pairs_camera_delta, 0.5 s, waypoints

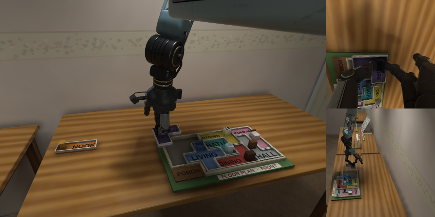R -11 66 676, -6 79 61, -26 -61 75, 13, tips 0 -21 175, 30 95 176, 0 16 177, -30 94 177. Camera 491, 1 -88 -47

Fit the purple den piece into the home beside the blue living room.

position x=+49 y=+43 z=+0 rotation rx=-0.5 ry=+1.3 rz=+0.2 grip=-13 thumb thumb_x=+0 thumb_y=+21 thumb_z=-10 index index_x=+0 index_y=+0 index_z=+0 middle middle_x=+0 middle_y=-33 middle_z=-17 ring ring_x=+0 ring_y=+0 ring_z=+0
